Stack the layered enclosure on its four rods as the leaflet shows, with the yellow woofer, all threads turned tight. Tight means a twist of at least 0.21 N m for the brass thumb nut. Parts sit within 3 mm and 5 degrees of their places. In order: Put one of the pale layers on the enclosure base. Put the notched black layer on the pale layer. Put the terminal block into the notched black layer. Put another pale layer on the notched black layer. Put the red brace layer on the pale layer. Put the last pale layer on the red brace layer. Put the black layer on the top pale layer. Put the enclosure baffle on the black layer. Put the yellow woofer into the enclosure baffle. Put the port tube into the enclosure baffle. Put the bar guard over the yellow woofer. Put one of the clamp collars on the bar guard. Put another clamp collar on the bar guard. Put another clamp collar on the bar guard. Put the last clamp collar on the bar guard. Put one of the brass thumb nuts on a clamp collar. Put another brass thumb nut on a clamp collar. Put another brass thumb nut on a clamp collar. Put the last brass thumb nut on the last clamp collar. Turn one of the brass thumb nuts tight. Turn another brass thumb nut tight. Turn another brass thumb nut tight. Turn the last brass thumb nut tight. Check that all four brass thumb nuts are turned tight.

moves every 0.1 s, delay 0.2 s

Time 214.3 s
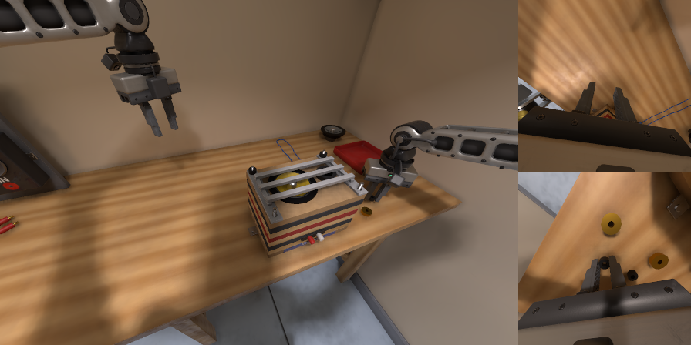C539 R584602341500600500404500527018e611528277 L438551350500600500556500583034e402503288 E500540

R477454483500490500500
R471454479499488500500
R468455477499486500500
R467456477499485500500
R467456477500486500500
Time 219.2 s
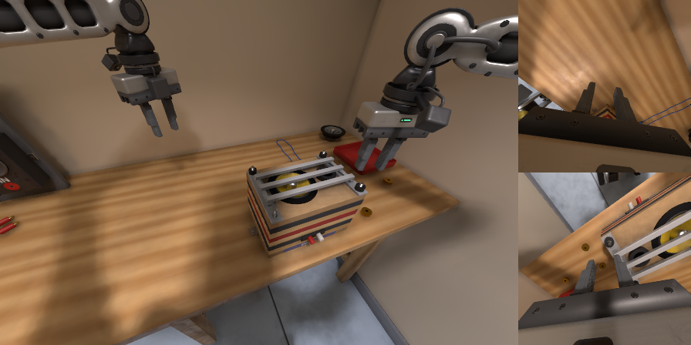C539 R558560328499600500401499510033e608511276 L438552350500600500556500583034e402503288 E500540

R526533539500538499500
R526538538501537499500
R524539536501534500500e489512516
R521539532501531500500
R515536524501524500500
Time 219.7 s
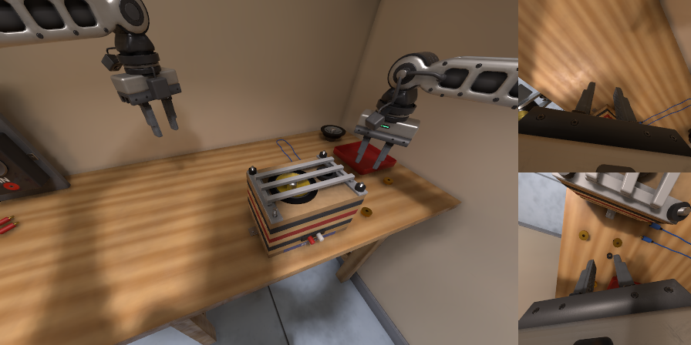C539 R570575346500600499426500568033e604516282 L438552350500600500556500583034e402503288 E500540

R510533516501515500500
R505523508501507500500
R502514503500503499500
R500506501
R500502500
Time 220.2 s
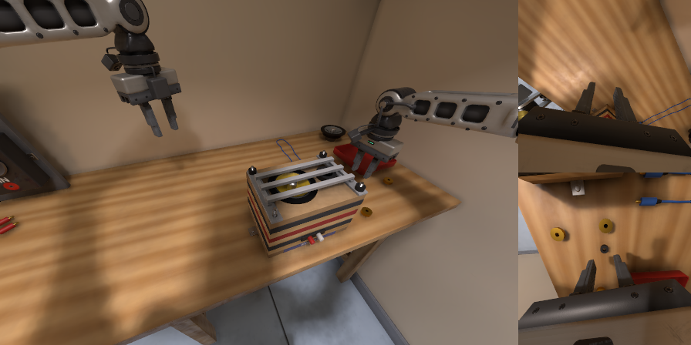C539 R577591356500600500452500588033e599523289 L438552350500600500556500583034e402503288 E500540

hold
hold
R499504500
R499510500
R499518499
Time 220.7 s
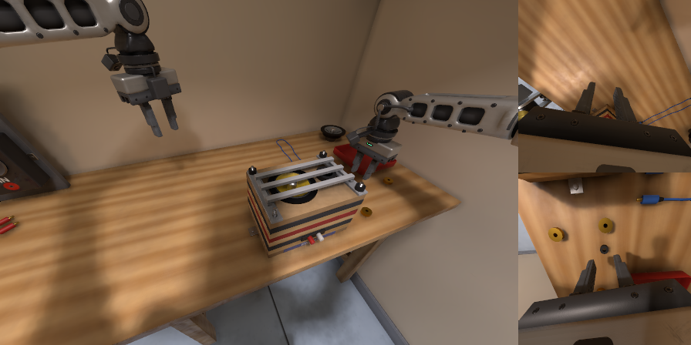C539 R577593356500600500452500588033e599524289 L438552350500600500556500583034e402503288 E500540

R499523499
R499524499
R500522500
R500517500
R500511500
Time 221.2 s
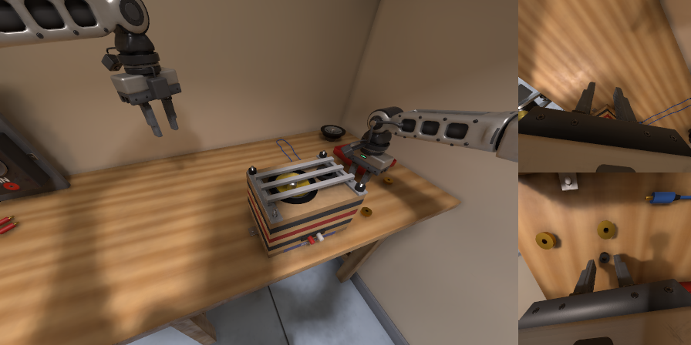C539 R576604356500600500452500588033e598529290 L438552350500600500556500583034e402503288 E500540

R501505500
hold
hold
R500500500500500501467
hold
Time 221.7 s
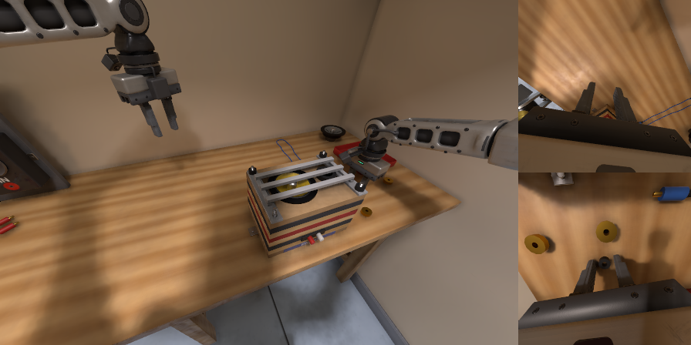C539 R576607356500600500452500588033e598530291 L438552350500600500556500583034e402503288 E500540

hold
hold
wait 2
R498492499500499500500
R496482497500498500500
R492467494500496500500
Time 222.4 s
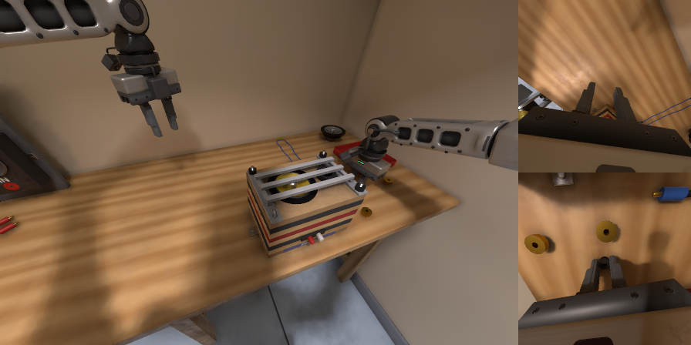C539 R576606355500600500451500587019e598530290 L438552350500600500556500583034e402503288 E500540

R486455490500493500500
R479449485500490500500e505473490
R475447481500488500500
R473446479499486500500
R472447479499485500500
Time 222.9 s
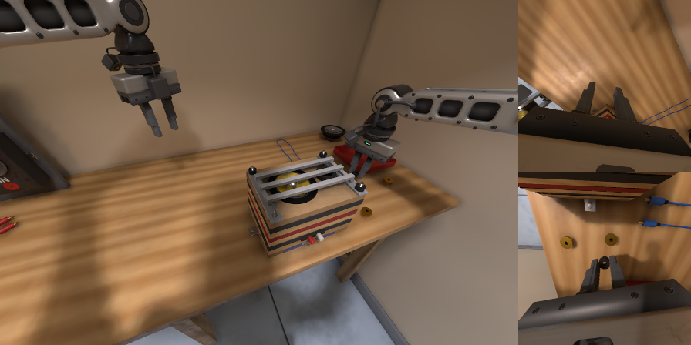C539 R567582349500600501439499579019e601518286 L438552350500600500556500583034e402503288 E500540

R469453477500485500500
R466459475500483500500
R461469471499480500500
R456479467499478500500e489484502
R452487464499476500500e486485504
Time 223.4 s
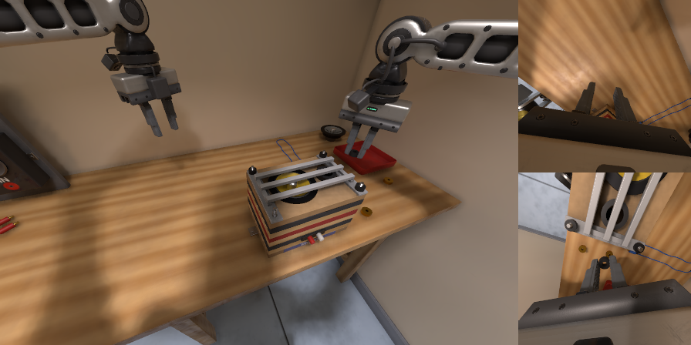C539 R549558335500600500417500556019e599508283 L438551350500600500556500583034e402503288 E500540

R449492463500475500500
R449494462500475501500
R450494462499474501500
R451494463499475500500
R453495465500477500500
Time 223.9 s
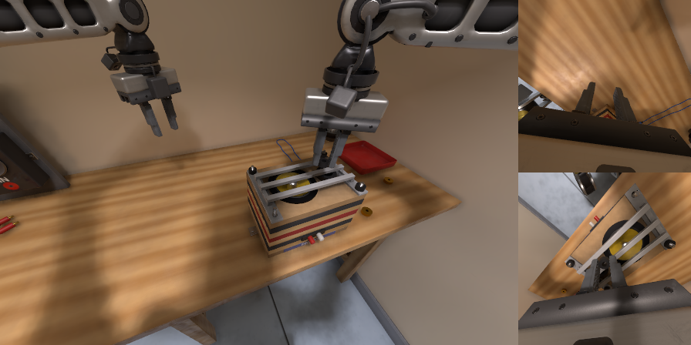C539 R525553317500600500401500516019e592502286 L438551350500600500556500583034e402503288 E500540

R461499472500481501500
R472503479499486501500
R484507488499492501500
R493510495500497501500e495500502
R499509499500499500500
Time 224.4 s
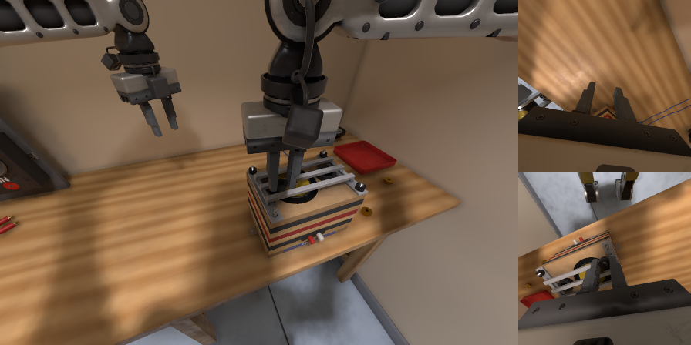C539 R504553301500600500402500480019e575498293 L438551350500600500556500583034e402503288 E500540

R500505501
R500503501
hold
hold
hold
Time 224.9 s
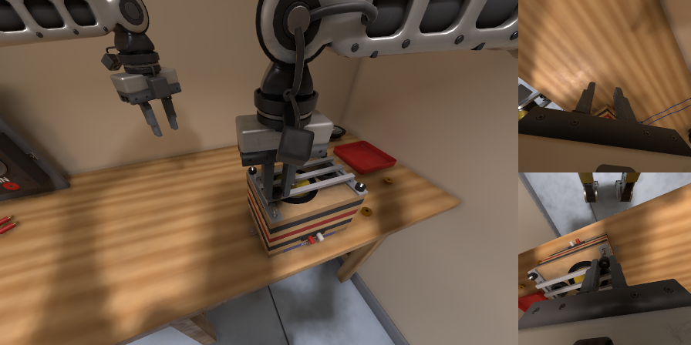C539 R503556301500600500402500479019e575498293 L438551350500600500556500583034e402503288 E500540

R500504500
R500509500
R500515501
R500518501
R500517501
R500513500
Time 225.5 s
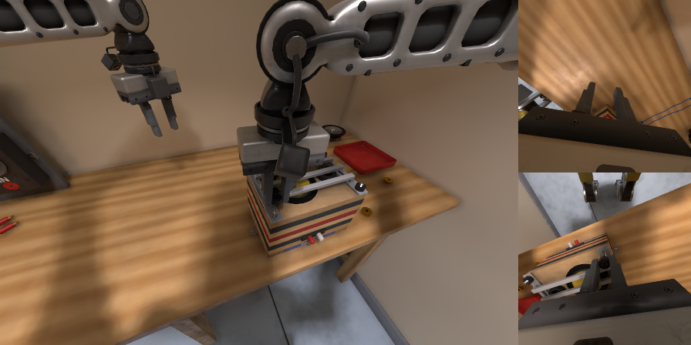C539 R503561301500600500402500479019e575500295 L438551350500600500556500583034e402503288 E500540

R500509500
R500505500
R500502500
hold
hold
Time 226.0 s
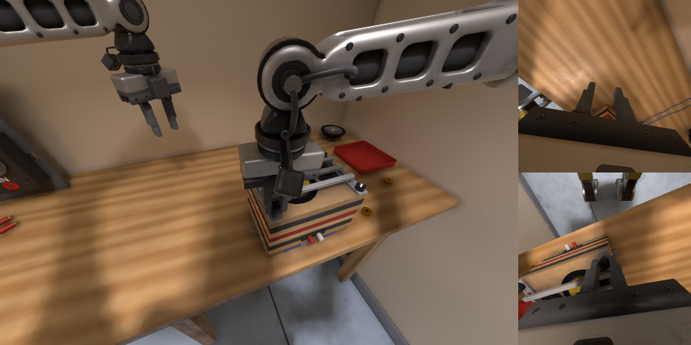C539 R503566301500600500402500479019e575502296 L438551350500600500556500583034e402503288 E500540

R500501500
R500503500
R500506500
R500507500
R500506500
R500505500
hold
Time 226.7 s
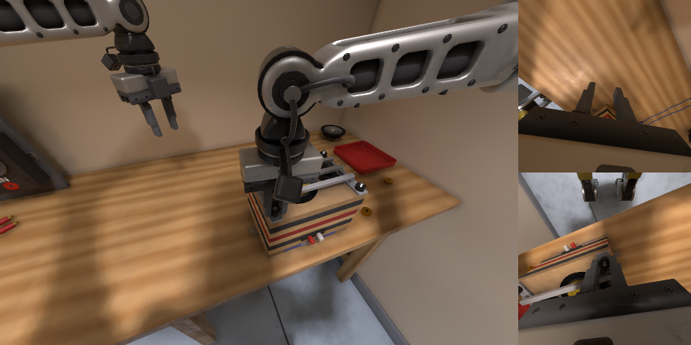C539 R503568301500600500402500479019e575504296 L438551350500600500556500583034e402503288 E500540

hold
hold
R500501500500500500515
hold
hold
hold
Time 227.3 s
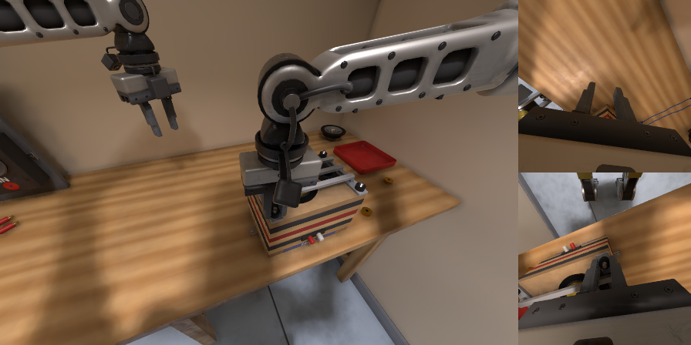C539 R503569301500600500402500479033e574504297 L438551350500600500556500583034e402503288 E500540

hold
hold
R500492500
R502485501500499500500
R509478504500497500500
R518475507500495500509
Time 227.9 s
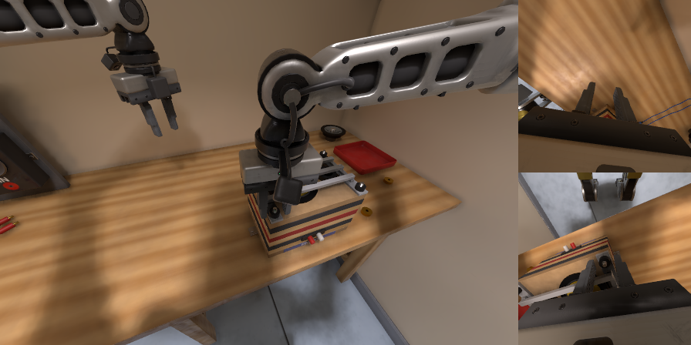C539 R503567301500600500402500479034e575503296 L438551350500600500556500583034e402503288 E500540

R531480512500491500500
R542489517500486500500
R551497521500484500500e541513481
R555502522500483500500e541515478
R557503522500482500500
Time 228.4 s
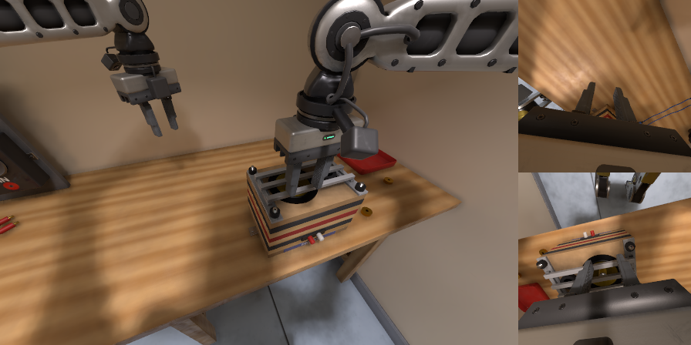C539 R522558309500600500409500459043e591505288 L438551350500600500556500583034e402503288 E500540

R557503522500481499500
R557503523501481499500
R557504523501482500500
R555505522500482500500
R552508521500483499500e514510484
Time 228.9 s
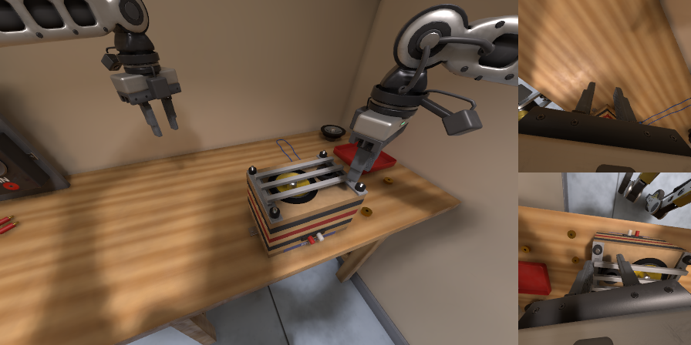C539 R554560321499600500428499431043e609515276 L438551350500600500556500583034e402503288 E500540

R542517518501486499500e510509488
R531528513501489499500
R519540508500493499500
R509547504500497500500
R503546501
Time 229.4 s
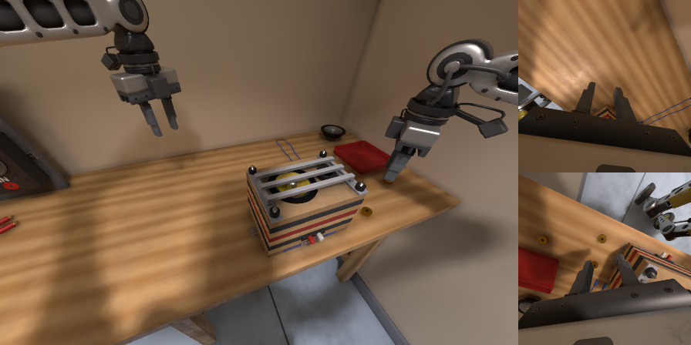C539 R574572329500600500446500416043e615522270 L438551350500600500556500583034e402503288 E500540

R500540500
R499527500
R499515500
R500506500
R500502500
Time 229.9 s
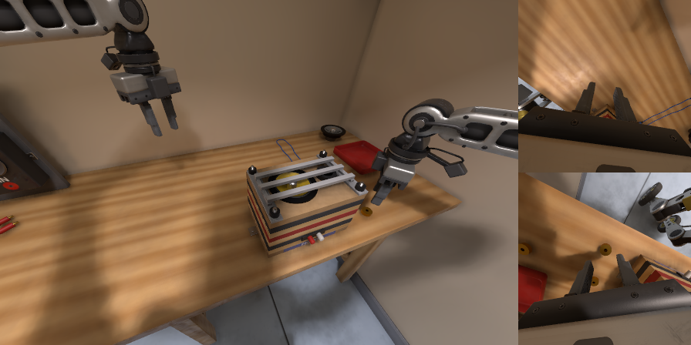C539 R575590330500600500446500416043e615528270 L438551350500600500556500583034e402503288 E500540

hold
hold
R499504500500501500500
R499510499500502500500
R499517499500503500500
R499522499500503500500e499503502
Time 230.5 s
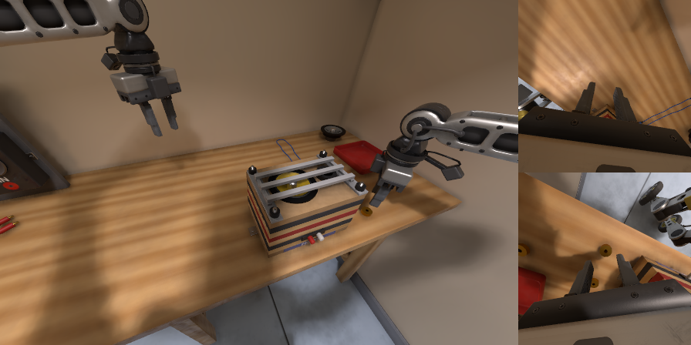C539 R575592330500600500445500416043e615529271 L438551350500600500556500583034e402503288 E500540

R499524500500502500500
R500522500
R500517500
R500511500
R500505500
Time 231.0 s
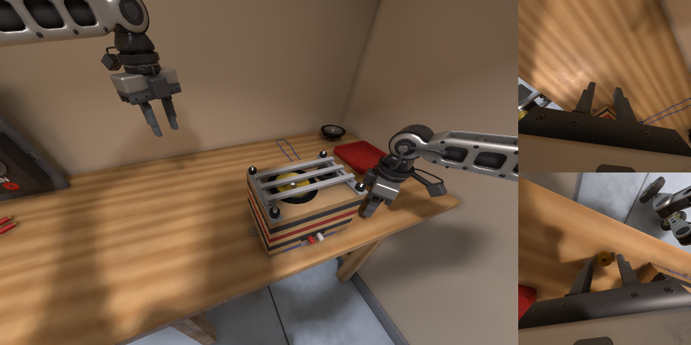C539 R574604329500600500442500418043e615532272 L438551350500600500556500583034e402503288 E500540

hold
hold
R500500500500501500460
R500500500500501500460
R500500500500500500474
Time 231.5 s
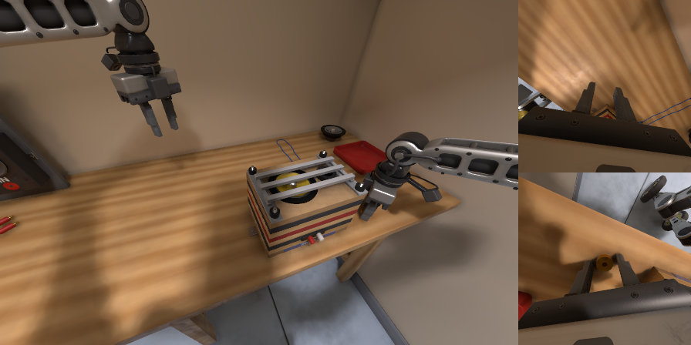C539 R574606329500600500442500418038e614533272 L438551350500600500556500583034e402503288 E500540

hold
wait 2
R500492500
R500482500
R498466499500498500500
R496453498500494500500
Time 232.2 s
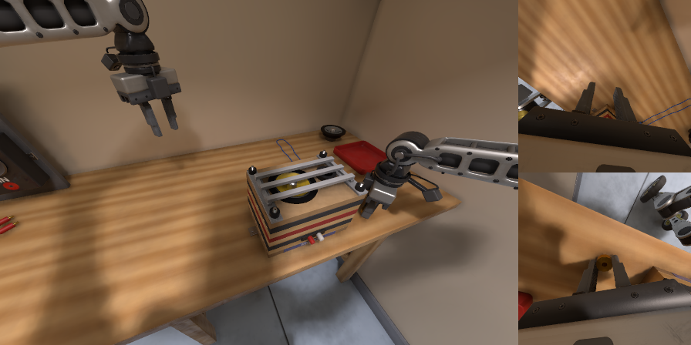C539 R574604329500600500442500419026e615532272 L438551350500600500556500583034e402503288 E500540

R490446496500486500500
R484444494500478500500e497479501
R477444491500468500500
R472445489500460500500
R469448488500457500500
